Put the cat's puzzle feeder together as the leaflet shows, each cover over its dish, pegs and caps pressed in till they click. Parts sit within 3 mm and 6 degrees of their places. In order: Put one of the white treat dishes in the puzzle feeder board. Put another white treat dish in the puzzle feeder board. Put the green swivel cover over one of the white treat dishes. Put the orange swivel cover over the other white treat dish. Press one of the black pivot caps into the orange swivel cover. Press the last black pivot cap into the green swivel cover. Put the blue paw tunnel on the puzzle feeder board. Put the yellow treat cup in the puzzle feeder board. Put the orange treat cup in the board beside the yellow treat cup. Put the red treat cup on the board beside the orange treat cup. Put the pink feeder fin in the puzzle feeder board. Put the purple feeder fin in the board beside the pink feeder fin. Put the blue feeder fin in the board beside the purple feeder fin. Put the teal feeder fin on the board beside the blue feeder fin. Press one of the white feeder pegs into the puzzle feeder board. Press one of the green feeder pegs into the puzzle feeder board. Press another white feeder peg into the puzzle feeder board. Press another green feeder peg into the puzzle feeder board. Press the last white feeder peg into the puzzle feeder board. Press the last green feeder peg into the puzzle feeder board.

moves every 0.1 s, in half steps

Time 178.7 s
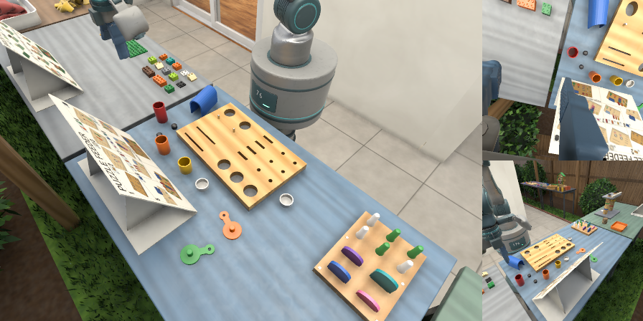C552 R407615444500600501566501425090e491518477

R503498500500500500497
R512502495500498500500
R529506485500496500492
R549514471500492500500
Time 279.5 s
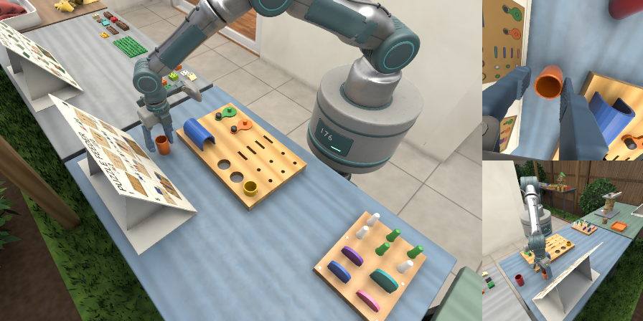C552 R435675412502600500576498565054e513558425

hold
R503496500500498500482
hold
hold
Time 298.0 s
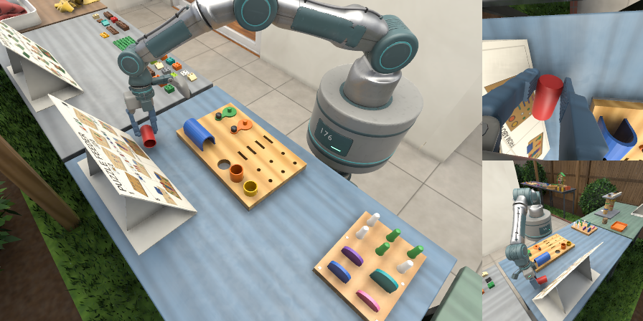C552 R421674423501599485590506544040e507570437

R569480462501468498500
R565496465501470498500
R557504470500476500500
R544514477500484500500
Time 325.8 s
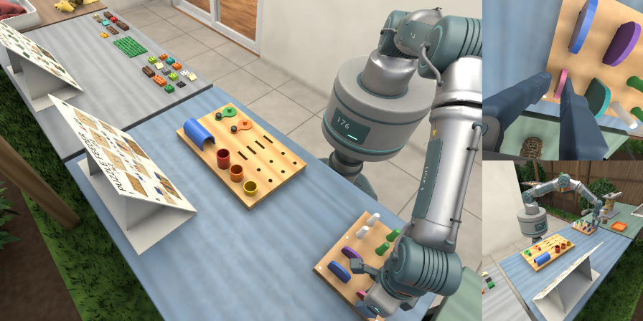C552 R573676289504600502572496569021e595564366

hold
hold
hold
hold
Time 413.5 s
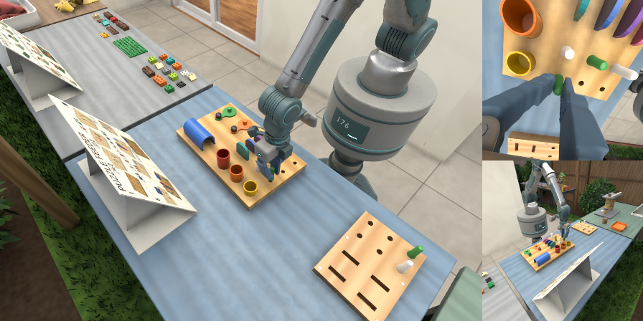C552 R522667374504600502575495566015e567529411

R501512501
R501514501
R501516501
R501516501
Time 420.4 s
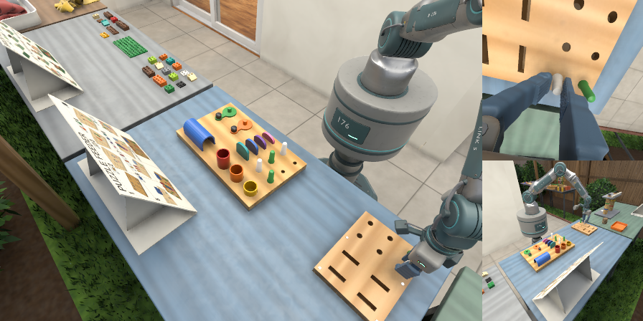C552 R601673308504600502574495567016e609542375

hold
R500496503
hold
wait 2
R500476503
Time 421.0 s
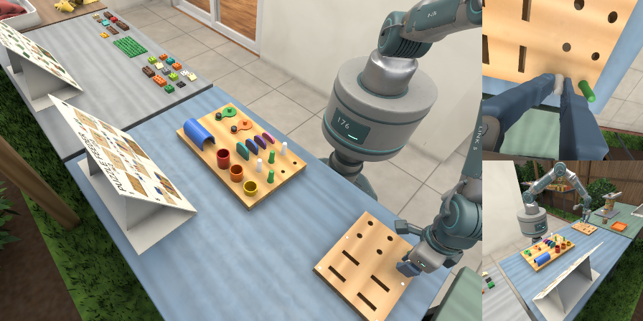C552 R601673308504600502574495567015e609542375

R499454504
R491442513
R477448528
R457456547
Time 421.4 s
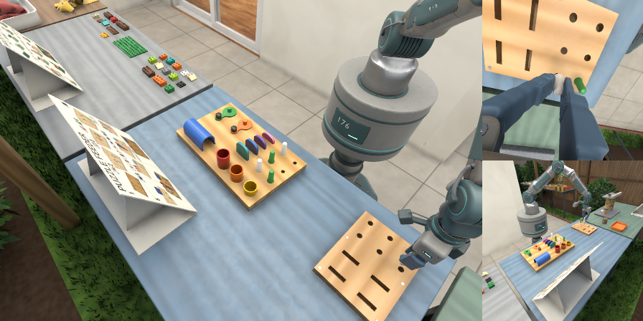C552 R598663310504600502574496567015e608536380

R441466568
R426476584
R419482591
R417488594
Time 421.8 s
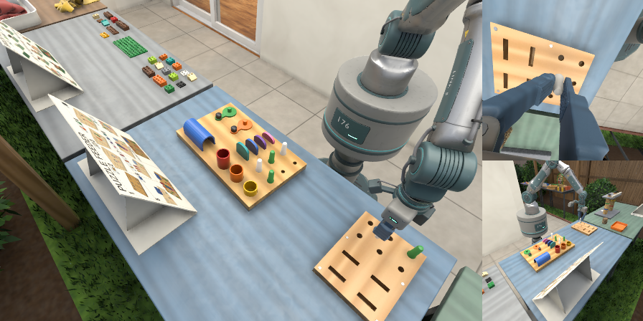C552 R584658327505600502574495567015e601527391

R417492594500502503500
R415494596
R416494596
R415494595
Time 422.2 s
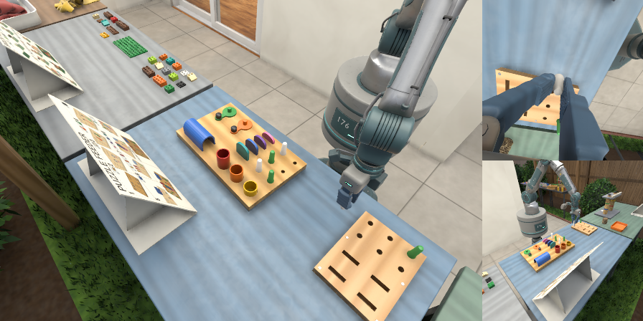C552 R566656347505600501574496567015e593521402

R415494595
R417494592
R421496588
R429500582
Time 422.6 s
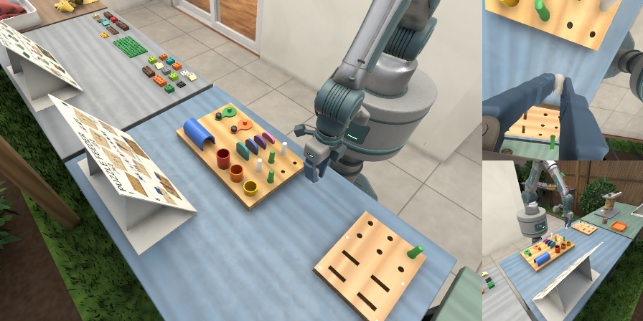C552 R548656366505600501574496567015e585518412

R435504573
R444508563
R453514552
R465520539
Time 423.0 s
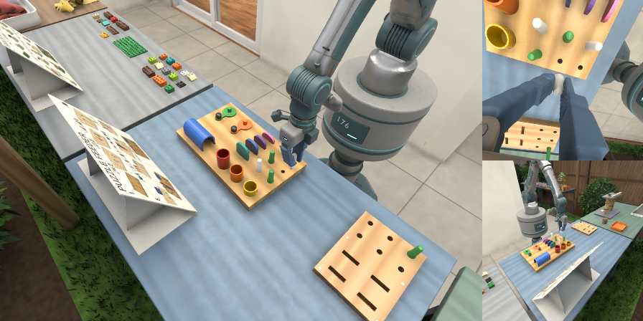C552 R536658380505600501574496567015e578518418

R477526525
R489524515
R497520506
R501512501
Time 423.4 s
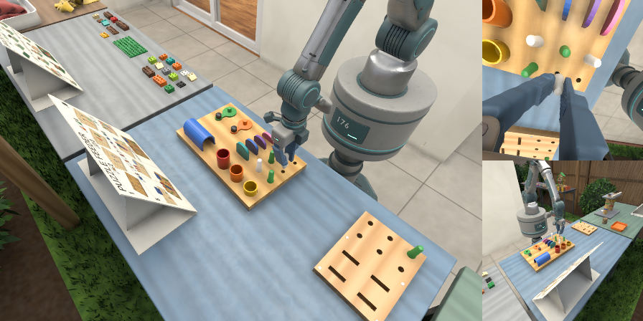C552 R533663383504600502574496567015e573521417

hold
R501500501
hold
hold
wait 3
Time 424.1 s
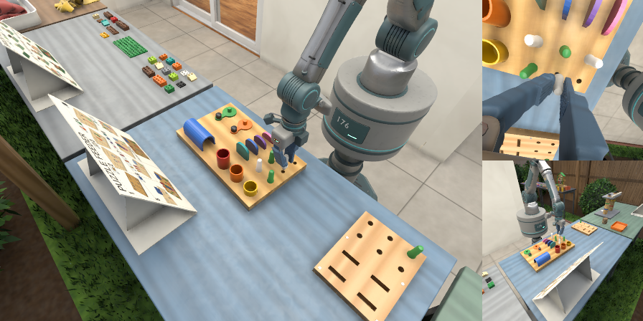C552 R533664383504600502574496567015e573522417

R503498497
hold
hold
hold
R499504501
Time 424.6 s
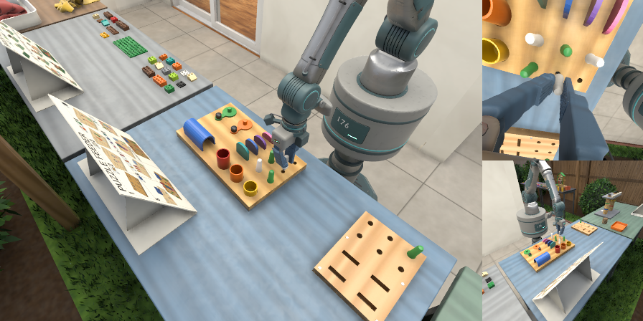C552 R533664383504600502574496567015e573522416

R499510499
R499510499
R500506500
R501504501
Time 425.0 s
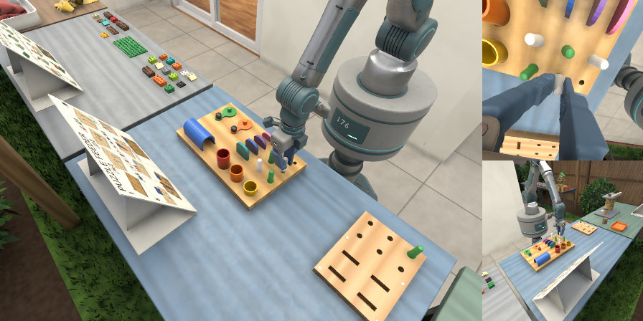C552 R532667382504600502574496567015e572523415

R503506503
R503510503
R501512501
R501516501
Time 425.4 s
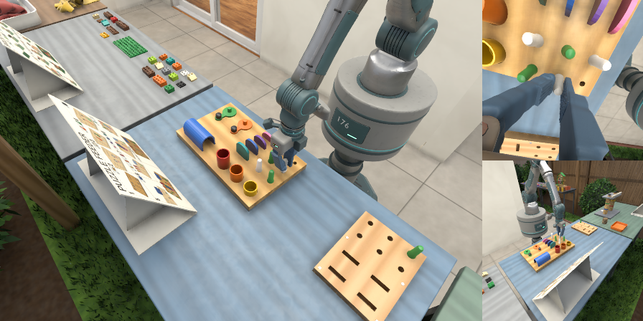C552 R533668382504600501574496567015e571524414

R501518501
R501516501
R501520501
hold
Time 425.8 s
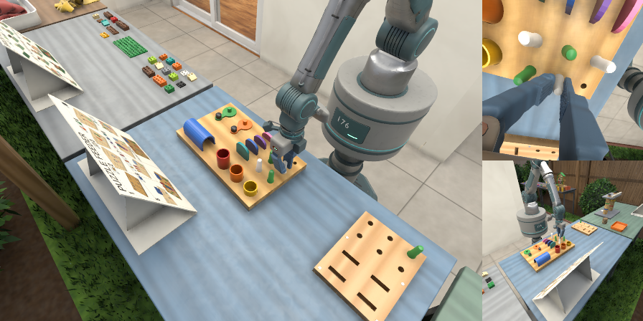C552 R533671382504600501574496567015e569526413

hold
R501504501
R501498501
R503496503
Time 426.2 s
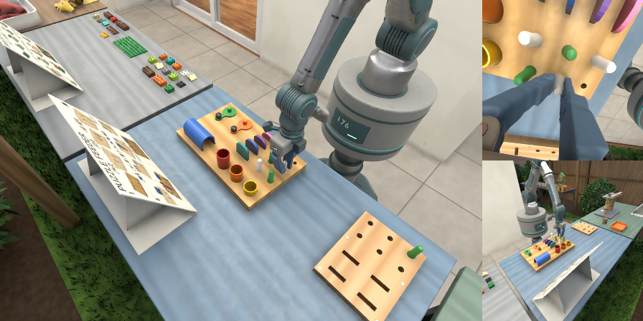C552 R533671382504600502574496567015e569526413

hold
hold
R501496501499500499510
R501496501499500499509
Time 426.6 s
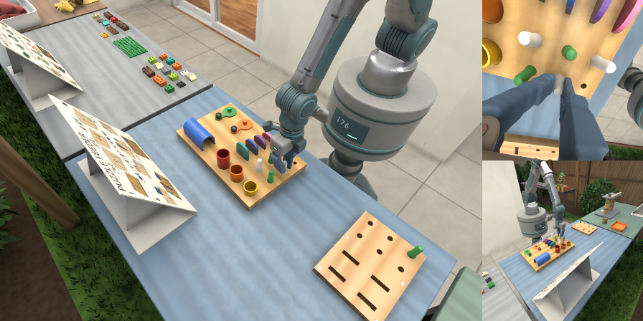C552 R533671382504600501574496567015e570526414

R501496501500500500500
R501496501
R501496501
R501494501
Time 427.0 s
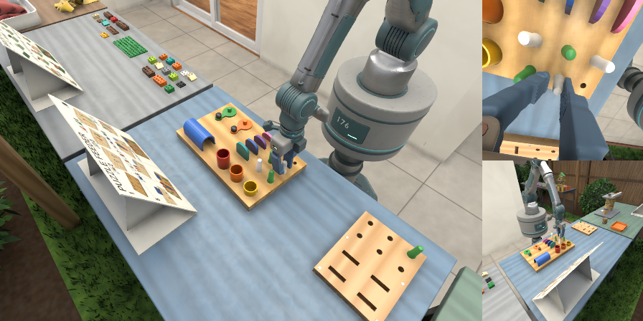C552 R533670382504600501574496567024e570525414

R503488503
R503478503
R501464501
R501456501
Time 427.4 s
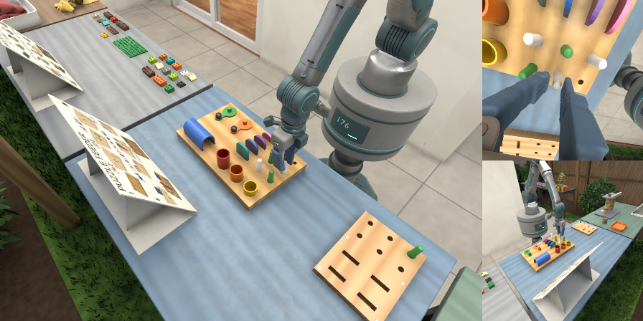C552 R533665383504600501574496567024e572523416

R508450494
R520450486
R541454469
R564464450
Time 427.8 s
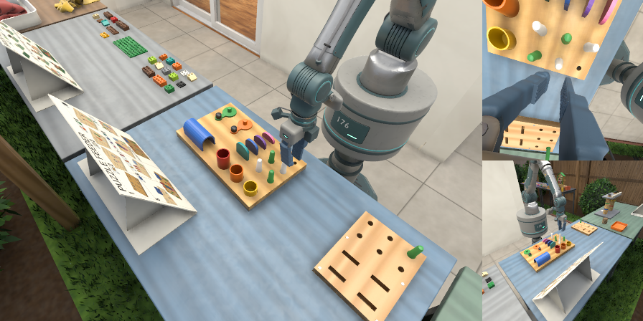C552 R539655378504600501575496567024e579517418

R581476433500500500503
R592486427
R598492424
R599494422
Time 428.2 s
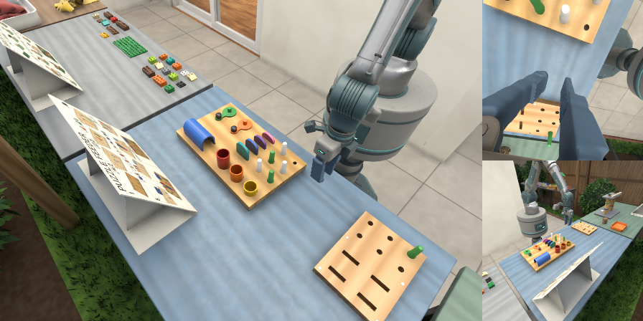C552 R558653362503600502575497566027e590515412

R600496421
R599498422500500497500
R599498422
R599500422
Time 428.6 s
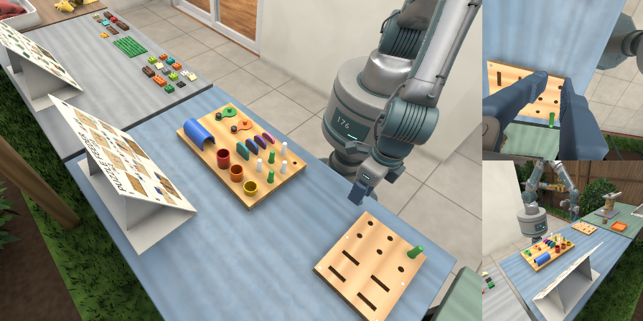C552 R579652345503600503575496566027e600517404

R598500423
R593500425
R587500433
R579504439
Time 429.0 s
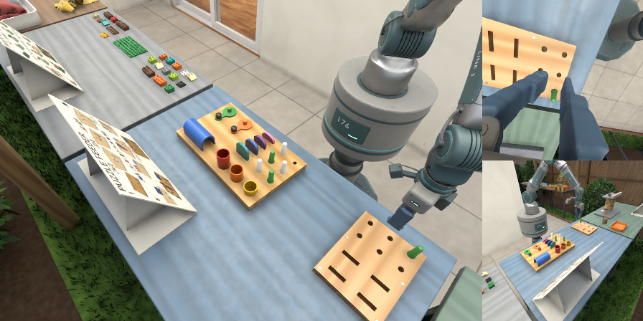C552 R596653331503600502575496566027e609521395

R569508446
R558514453
R546518463
R533524475
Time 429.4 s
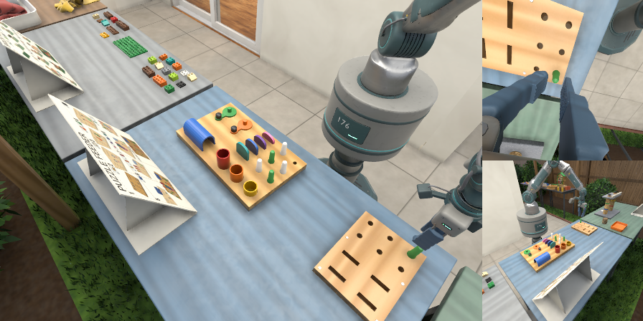C552 R610657319503600502575496566027e615527388

R519526488
R508522497
R501516501
R500508503
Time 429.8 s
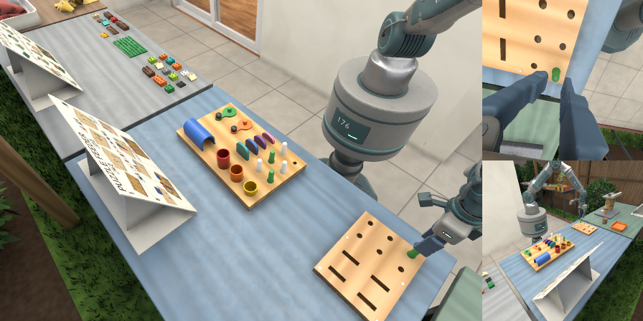C552 R611661318504600502575496566027e615530385

hold
hold
R499498501
hold
hold
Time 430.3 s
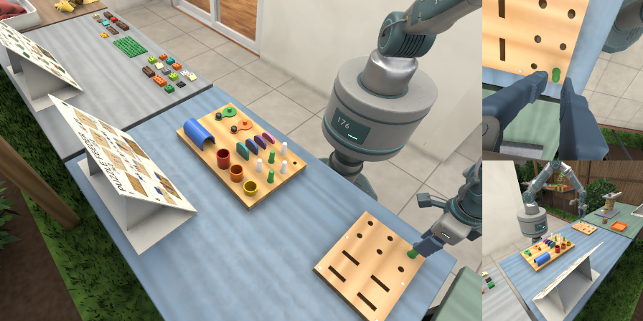C552 R611662318504600502575496566027e615530384

hold
hold
R499496504
hold
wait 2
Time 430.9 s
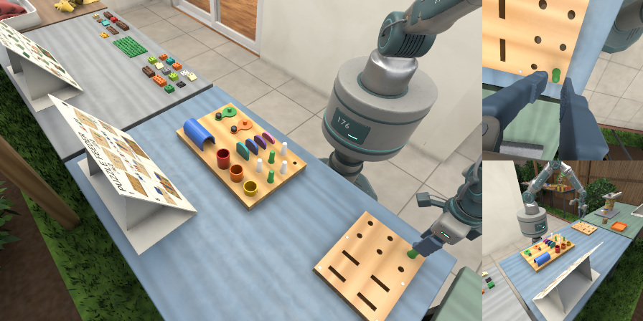C552 R611662318504600502575496566027e615530385

R501508501500498500500
R501518499
R501530499
R500536500
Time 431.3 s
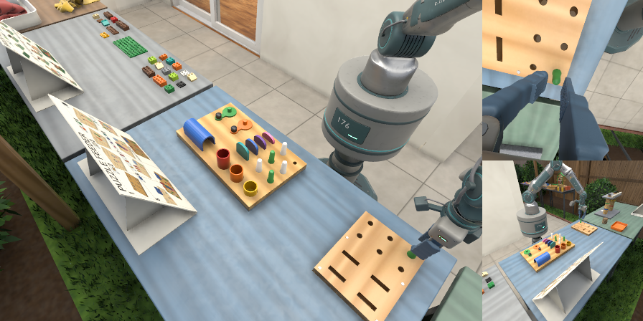C552 R611666318504600502574496567027e615532382

R500534503
R499526501
R499516501
R499508501
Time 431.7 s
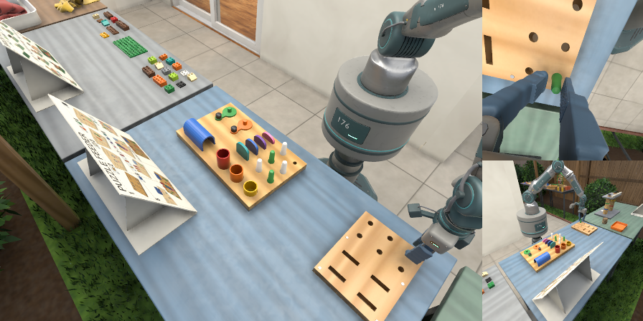C552 R611672317504600502574496567027e615536379

hold
hold
R499496501500500500482
hold
hold
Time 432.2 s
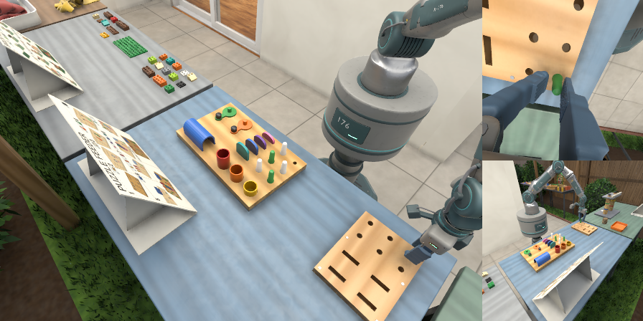C552 R611673317504600502574496567019e615536379

hold
hold
hold
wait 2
R500476503
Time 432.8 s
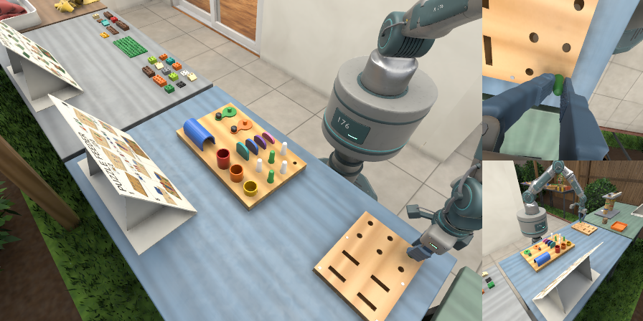C552 R611672317504600502574496567015e615536379

R499454504
R492444515
R477448528
R458458549
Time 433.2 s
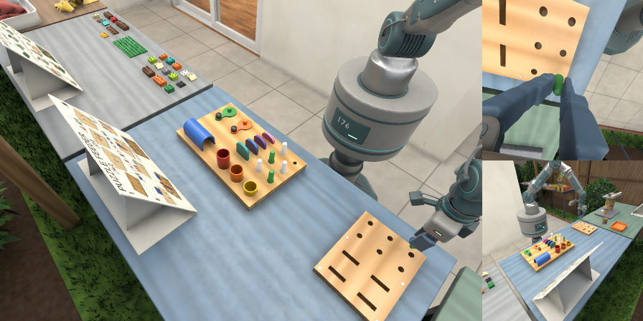C552 R607662321504600502574496567015e614530385

R441466568
R426476584
R418482590
R417488595
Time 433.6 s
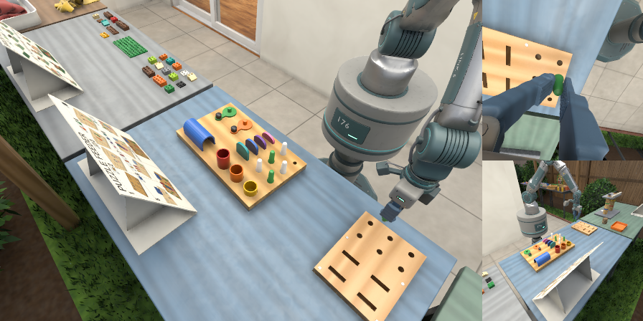C552 R594658336505600501574496567015e606521396

R417492595
R415494596
R415494596
R415494596
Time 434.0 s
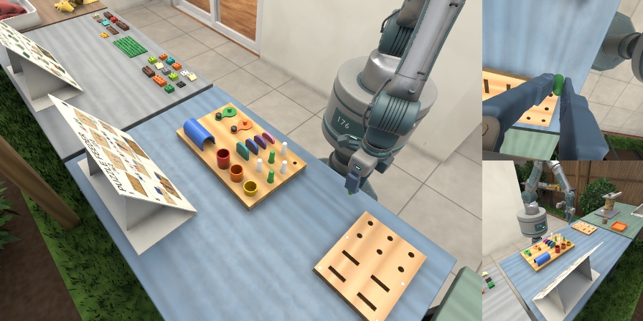C552 R574656358505600501574495567015e598516407

R415494596
R418494593
R422496589
R427500580
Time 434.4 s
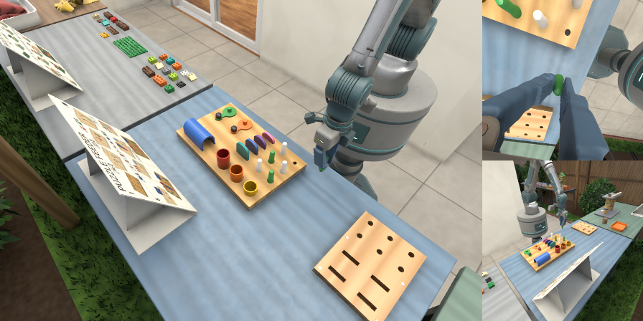C552 R557656377505600501574495567015e590513417

R434504572
R443508562
R453512552
R466520540
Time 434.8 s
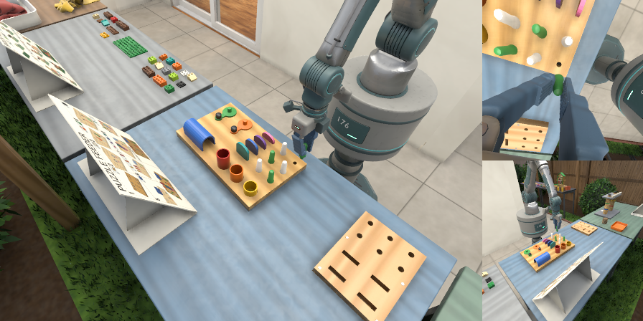C552 R545658390505600502574495567015e583514422

R479526526
R488526513500502503500
R496520504
R501512501
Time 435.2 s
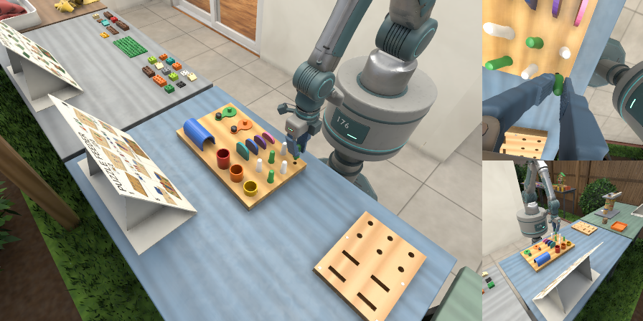C552 R543663392504600502575496567015e578517421

R503506500
hold
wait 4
R503498500
hold
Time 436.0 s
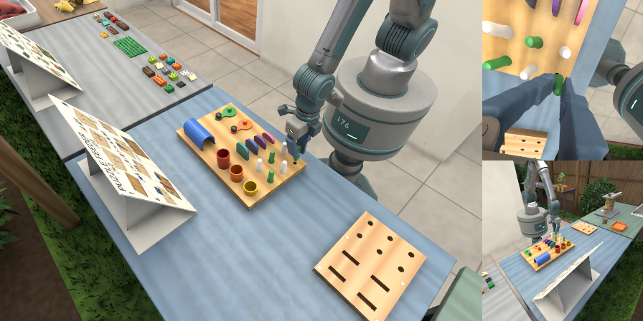C552 R543664392504600502575496567015e578517421

hold
hold
R499504499
R498508496
R500508497501498499500
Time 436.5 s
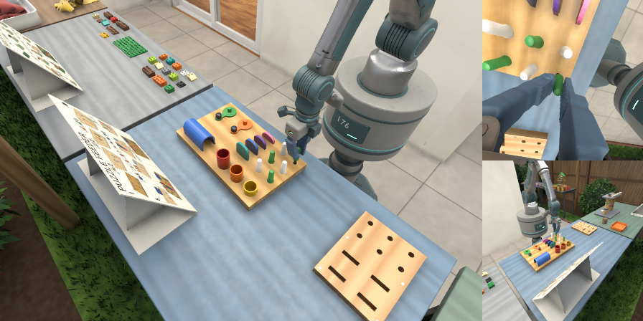C552 R543665392504600502575496567015e577518420

R503506500
R501506501
R501506501
R501508501
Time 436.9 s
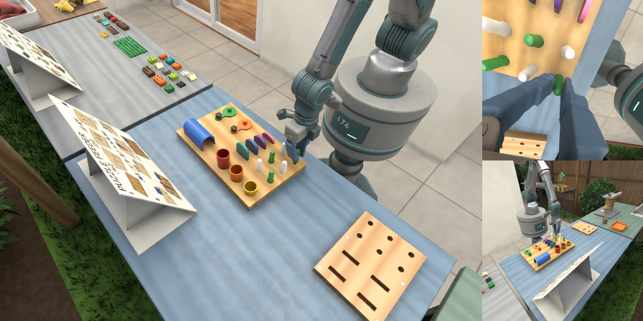C552 R543667391505600502574495567015e576519419

R501512501
R500516503
R500518503
R501516501
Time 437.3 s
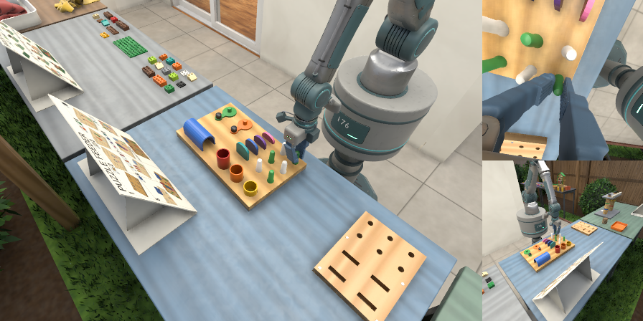C552 R543670391505600502574495567015e574521417

R501518501
R501516501500500500500
R502508504
R503502503
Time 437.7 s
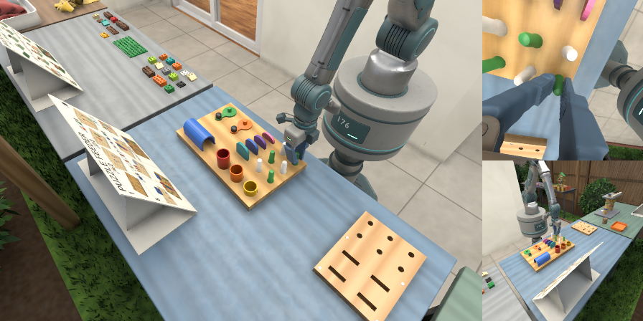C552 R543671391504600502574496567015e573521417

R501496501
R501494501
hold
hold
